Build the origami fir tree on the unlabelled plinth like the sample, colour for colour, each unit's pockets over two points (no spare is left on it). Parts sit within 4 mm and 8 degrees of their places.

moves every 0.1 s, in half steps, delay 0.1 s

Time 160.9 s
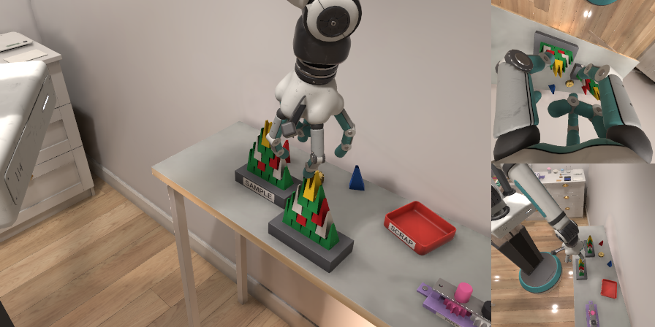C535 R519600401492597522479477595054t500442646i526491648m488483593r484522647l432478647e453468370

R461490484
R468494487
R478496489
R488496493
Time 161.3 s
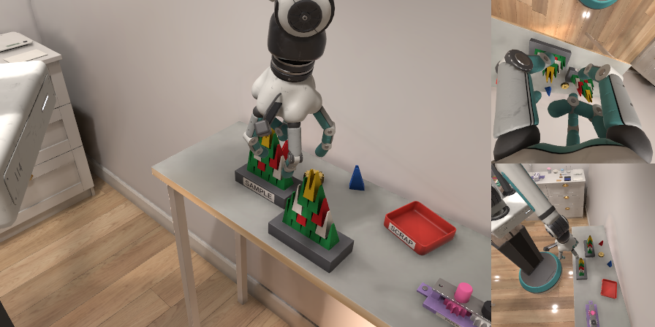C535 R511598398491597522479476595054t500442646i526492647m488483593r484522647l432478647e447463368

hold
hold
hold
hold
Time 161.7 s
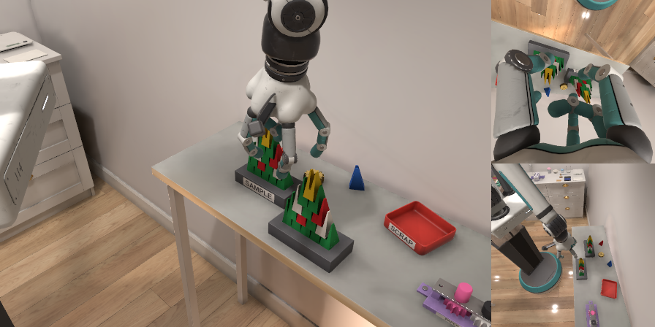C535 R509597398491597522479476595054t500442646i526492647m488483593r484522647l432478647e446463367

hold
hold
hold
hold
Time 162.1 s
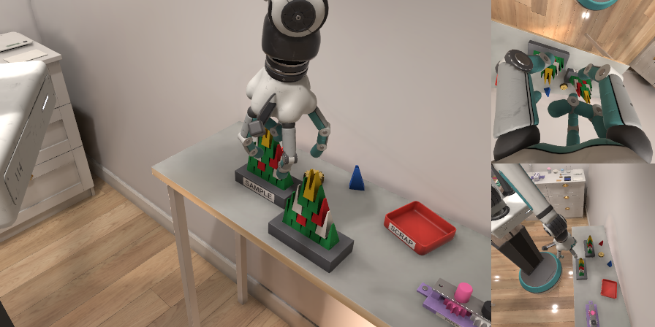C535 R509597398491597522479476595054t500442646i526492647m488483593r484522647l432478647e446463367

hold
hold
hold
hold
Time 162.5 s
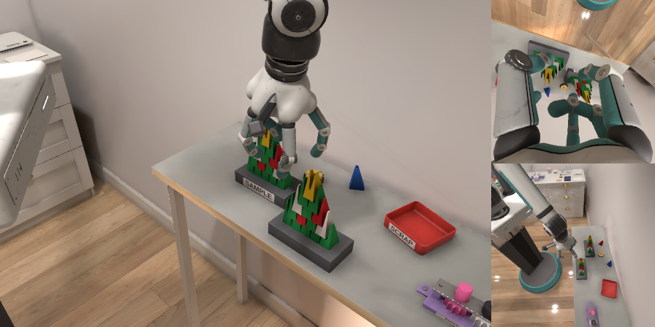C535 R509597398491597522479476595054t500442646i526492647m488483593r484522647l432478647e446463367

done
